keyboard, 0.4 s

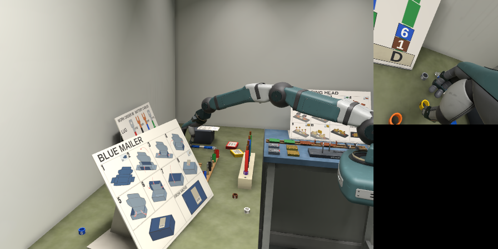R 5 477 1496, -8 99 -7, -66 0 75, 28, tips 15 25 124, 24 68 125, 6 68 125. Base. Camera 1339, 0 25 97, 100 0 0

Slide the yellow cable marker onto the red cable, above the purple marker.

> f23 x10 thumb 0 4 0 index 0 -7 0 middle 0 -7 0
